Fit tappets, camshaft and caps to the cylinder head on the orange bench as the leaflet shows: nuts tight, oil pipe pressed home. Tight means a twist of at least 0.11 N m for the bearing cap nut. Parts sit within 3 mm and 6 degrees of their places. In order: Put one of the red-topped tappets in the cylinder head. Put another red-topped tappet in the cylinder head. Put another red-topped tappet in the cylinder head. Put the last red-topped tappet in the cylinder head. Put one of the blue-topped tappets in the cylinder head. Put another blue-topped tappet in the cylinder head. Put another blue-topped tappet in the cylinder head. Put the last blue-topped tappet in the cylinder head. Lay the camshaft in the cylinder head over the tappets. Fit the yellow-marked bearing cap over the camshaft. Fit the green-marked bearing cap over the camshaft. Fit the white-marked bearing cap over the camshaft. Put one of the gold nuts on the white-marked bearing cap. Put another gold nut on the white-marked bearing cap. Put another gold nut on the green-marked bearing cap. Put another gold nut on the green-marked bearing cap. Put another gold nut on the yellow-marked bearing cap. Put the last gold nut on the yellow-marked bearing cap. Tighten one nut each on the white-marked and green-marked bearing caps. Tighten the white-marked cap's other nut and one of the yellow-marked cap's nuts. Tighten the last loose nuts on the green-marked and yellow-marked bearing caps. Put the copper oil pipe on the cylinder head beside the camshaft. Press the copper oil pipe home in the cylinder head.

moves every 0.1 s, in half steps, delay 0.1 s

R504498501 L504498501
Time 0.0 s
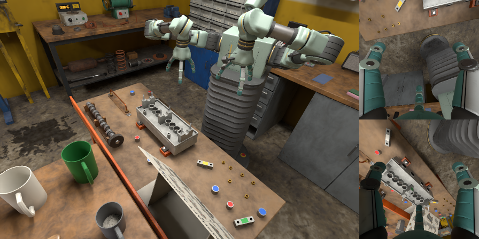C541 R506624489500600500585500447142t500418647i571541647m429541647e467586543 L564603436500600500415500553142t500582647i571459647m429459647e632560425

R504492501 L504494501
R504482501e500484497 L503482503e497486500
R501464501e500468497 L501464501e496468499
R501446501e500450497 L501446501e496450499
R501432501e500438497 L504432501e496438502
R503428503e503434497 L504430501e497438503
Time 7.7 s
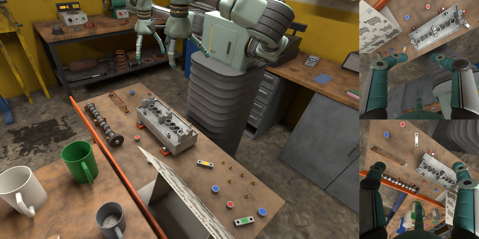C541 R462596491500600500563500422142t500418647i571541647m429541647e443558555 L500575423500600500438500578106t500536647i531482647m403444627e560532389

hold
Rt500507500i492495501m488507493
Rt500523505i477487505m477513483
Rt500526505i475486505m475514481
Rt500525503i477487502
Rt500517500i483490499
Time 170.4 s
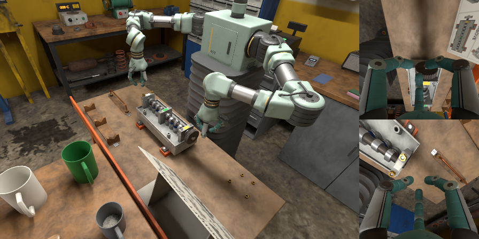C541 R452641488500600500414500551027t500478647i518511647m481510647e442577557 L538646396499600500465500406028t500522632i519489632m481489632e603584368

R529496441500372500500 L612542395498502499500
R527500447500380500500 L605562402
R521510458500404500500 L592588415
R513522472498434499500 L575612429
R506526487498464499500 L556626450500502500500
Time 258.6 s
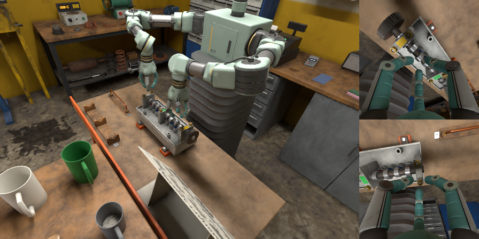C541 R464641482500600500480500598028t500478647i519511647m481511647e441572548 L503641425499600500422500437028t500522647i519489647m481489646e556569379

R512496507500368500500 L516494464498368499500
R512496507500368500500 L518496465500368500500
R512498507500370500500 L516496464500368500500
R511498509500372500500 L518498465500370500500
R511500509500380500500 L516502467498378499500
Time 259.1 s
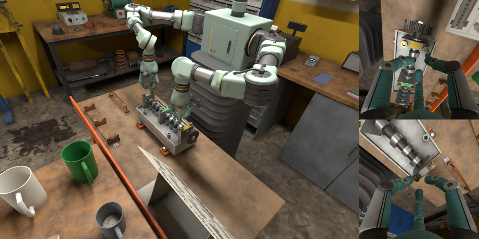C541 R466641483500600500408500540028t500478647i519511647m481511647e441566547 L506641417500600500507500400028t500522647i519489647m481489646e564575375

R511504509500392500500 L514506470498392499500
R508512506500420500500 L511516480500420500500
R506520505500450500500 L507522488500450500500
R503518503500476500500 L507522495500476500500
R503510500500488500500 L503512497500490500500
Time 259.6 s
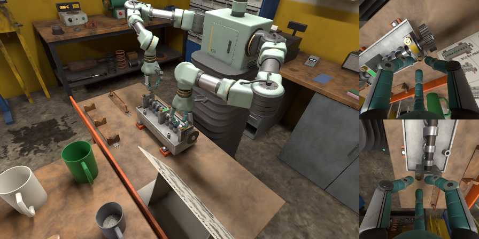C541 R467643485500600500402500478028t500478647i519511647m481511647e442565547 L509644412500600500565500424028t500522647i519489647m481489646e568581374

hold
L502498501
R503498503
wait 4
L502498501
R502500501 L500498503
hold
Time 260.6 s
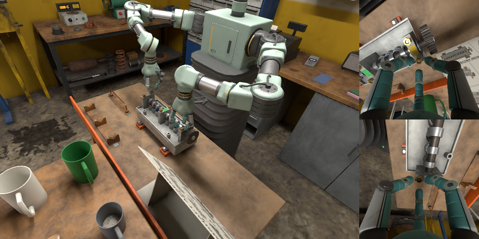C541 R467645485500600500403500475028t500478647i519511647m481511647e442565547 L508645412500600500567500426028t500522647i519489647m481489646e568582374

hold
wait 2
R503506503 L502506501499500502500
R503516503 L502516501
R503524503 L502522501
R503522500 L502522501
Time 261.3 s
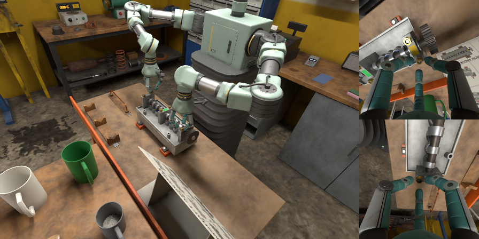C541 R467647485500600500403500475028t500478647i519511647m481511647e441567546 L508647412500600500567500426028t500522647i519489647m481489646e568583374

R501514498 L502514501
R503506500
L503500500
hold
hold
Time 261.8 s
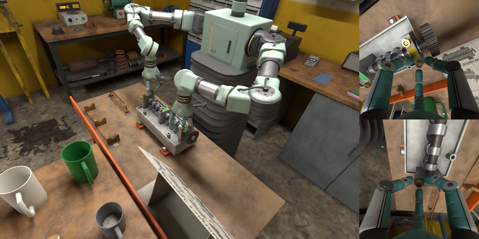C541 R467649485500600500403500475028t500478647i519511647m481511647e441568546 L508649412500600500567500426028t500522647i519489647m481489646e568584374

hold
R502498501499496502500t500506500i495497500m505497500 L502498501500494500500t500495500i495503500m504503500
R503498500499490502500 L502498501500490500500
Rt500506500i495497500m505497500 Lt500495500i495503500
R503498500500498500500t500506500i495497500m505497500 L503498503500498500500t500495500i495503500m504502500
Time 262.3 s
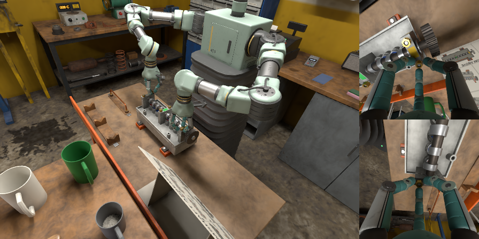C541 R468649485499600500404499471017t500484647i515508647m486508647e441568546 L508649412500600500570500428018t500517647i515492647m485491647e568585374

Rt500506500i495497500m505497500 Lt500495500i495503500m504502500
R502498501500504500500t500506500i495497500m505497500 L503498503500504500500t500495500i495503500m504502500
R502498501500504500500t500500499m501499499 L502498501500504500500t500499500m504503500
R502498501500506500500t500507496i491495495m509494495 L502498501500506500500t500497498i495503497m504502498
R502500501500514500500t500514492i484491489m517490489 L503500500500514500500t500491495i488507492m511506493
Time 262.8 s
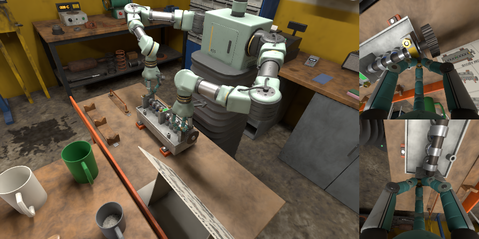C541 R468649485500600500404500473010t500487647i512506648m488507647e441568546 L508649412500600500568500427011t500514647i511494648m488493647e567585374

R502500501500530500500m516491490 L503500500500530500500t500484492i481511487m518510488
R502500501500570500500t500513494i485492491 L503500500500568500500t500483491i479512486m519511487
R502498501500610500500 L503498500500606500500i480512486
R502500501500638500500 L502498501500634500500t500490495i486510491m513507492
R502500501500650500500t500513493i484492490m515490490 L502498501500644500500t500489494i485510490m515508491
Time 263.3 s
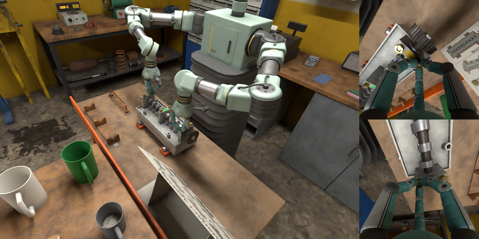C541 R468650485500600500404500527009t500488647i511506647m490507647e441572547 L508650412500600500522500402008t500512646i510494646m489494646e567581374

R502500501500652500500t500515492i482491489m517488489 L502498501500648500500t500487493i483511489m517509490
R502498501500654500500t500516491i480490487m519487487 L502498501502648501500t500485492i481512487m518510488
R502498501500654500500i479489486m519487486 L502498501502648501500i480513486m519510487
R502498501500654500500 L502498501502648501500
R502498501500654500500t500517491 L502498501500648500500m519510488
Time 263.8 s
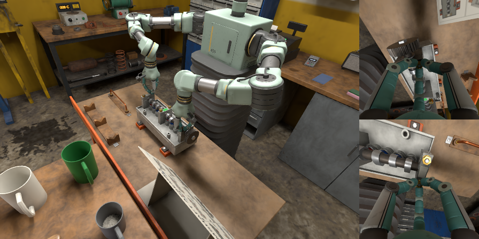C541 R468650484500600500482500598008t500488647i511506647m490506647e442581549 L508650412500600500425500434008t500512646i510494646m489494646e566573374

R503498503502654501500 L502498501500648500500
R503498503502654501500 L502498501500648500500
R503498503502654501500 L502498501500648500500
R503498503500654500500 L502496501500648500500
R503498503500654500500 L502496501500648500500
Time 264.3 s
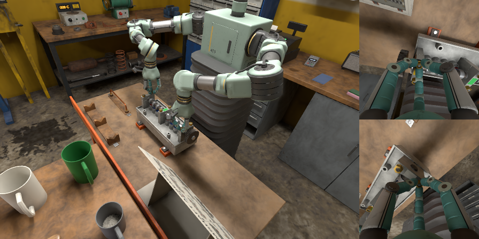C541 R467650485500600500581500559008t500488647i511506647m490506647e443590550 L508650412500600500406500535008t500512646i510494646m489494646e563566376

R503498503500654500500 L502496501500648500500e487466510
R503498503500652500500 L503498503500648500500
R504500501500652500500 L503498503500648500500
R504498501500654500500 L503496503501648498500
R503498500500654500500 L504496501501648498500
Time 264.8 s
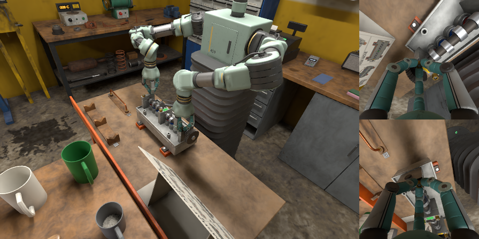C541 R467650485500600500589499454008t500488647i511506646m490506646e445599551 L508650412500600500486500599008t500512646i510494646m489494646e561560378

R503498500500646500500 L503496500501648498500
R503498500500604500500 L503496500502650501500
R504498501500556500500 L503496500502648501500
Rt500514492i482491489m516488489 L503496500500648500500
Rt500512494i485493491m513490491 L503496500500640500500
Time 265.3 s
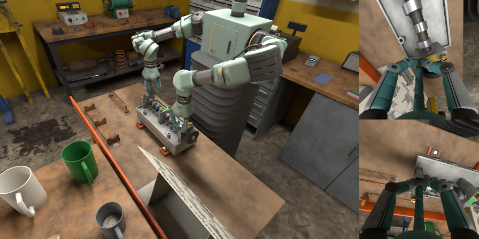C541 R467650485500600500539499408008t500488647i511506647m489506647e447605550 L508650412500600500581500559008t500512646i510494646m489494646e560555379

L503496500500602500500
Rm514490491
R503498500i486492491
hold
hold
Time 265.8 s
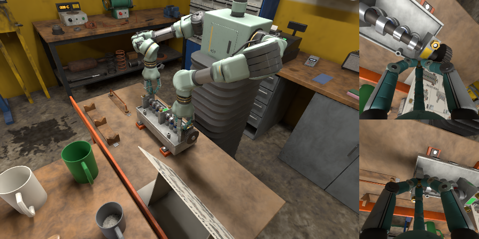C541 R468650485501600500539499408008t500488647i510506646m489506647e447605550 L508650412500600500598500518008t500512646i510494646m489494646e559553380

R503498500500498500500t500509496i489494494m511493494 Lt500488494i485510491m514507492
R503498500500494500500t500503498i496498498m504497498e497488497 L503494500500494500500t500496498i495504497m505503497
R503498500500484500500t500499500i501500500m499500500e493478499 L503494500500484500500t500501500i501500500m499500500
R502498501500470500500t500498500i502501500m498501500 L503496500500468500500t500502500i501499500m498499500
R502498501500432500500t500497500i503502500m497502500 L503498500499432502500t500503500i502498500m497498500
R502498501500396500500t500496500i503502500m497502500 L504498501500394500500t500504499i503498499m496498499
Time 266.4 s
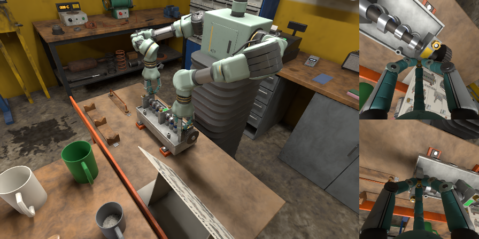C541 R468650485501600500549499413013t500486647i512507647m487507647e446601551 L508650412500600500596500529013t500515647i513493647m488493646e559554380

R503496500500368500500t500495500i505503500m495504500 L503498503500368500500t500505499i505496499m496498500
R503496500500358500500i503502500m497503500 L503498503500358500500t500503500e501518496
R503496500499354502500i502501500 L502496501498354499500i502498500m498499501
R502496501499354502500i501500500 L503498500500354500500
R503498503500354500500 L503498500500352500500
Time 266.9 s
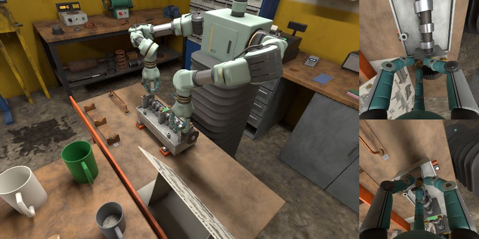C541 R467650485500600500599500490023t500481647i517510647m483510647e443592550 L508649412500600500532500595023t500520646i517490646m483491646e560557378

R503498503500354500500 L504498501499354502500
R503498500500354500500m500499500 L503498503497354500500
R503496500500354500500 L503498503500354500500
R503496500500354500500 L502498501500352500500
R502496501500354500500 L503496500500352500500
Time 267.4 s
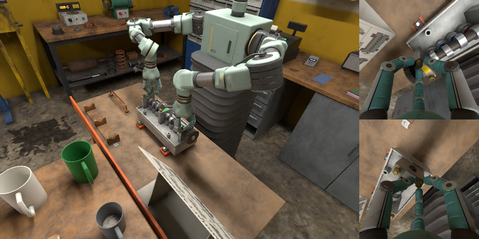C541 R468650485500600500557500582023t500481647i517510647m482510647e442584549 L508650412500600500432500574023t500520646i517490646m483491646e563563376

R502496501500354500500 L503496500500354500500
R502498501500354500500 L504496501499354502500
R504498501500356500500 L503498503500356500500
R504498501500358500500 L502498501498358499500
R502496501500358500500e496472492 L502498501498358499500
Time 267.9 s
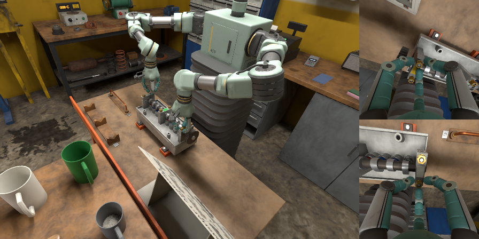C541 R468650485500600500456500590023t500481647i517510647m482510647e441576548 L508649412500600501403500477023t500520646i517490646m483491646e565570375

R502496501500356500500 L502498501498356499500
R502496501500354500500 L502498501499354502500e504530498
R502496501500354500500 L503498503499354502500
R502496501500354500500 L503496503499354502500
R503498503500354500500 L504498501500354500500
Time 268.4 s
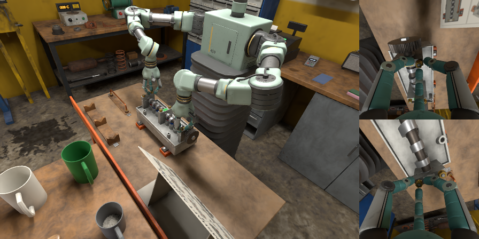C541 R467650485500600500400500507023t500481647i517510647m482510647e441569546 L508649412500600500472500404023t500520646i517490646m483491646e566577374

R503498500500352500500 L503498500500354500500
R503498500500358500500 L503498500500358500500
R503496500500396500500 L502498501500396500500
L502498501500442500500
R503498503500480500500
